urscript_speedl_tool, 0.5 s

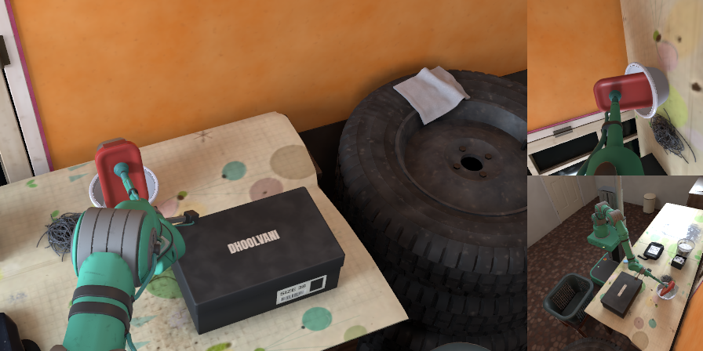R -270 1234 1105, -36 30 89, 11 96 -27, 40. Camera 1356, 2 75 66, 100 -3 0

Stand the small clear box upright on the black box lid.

speedl(in_tool([0.000, 0.000, 0.005, 0.00, 0.00, 0.00]), a=5)
rq_move(0)
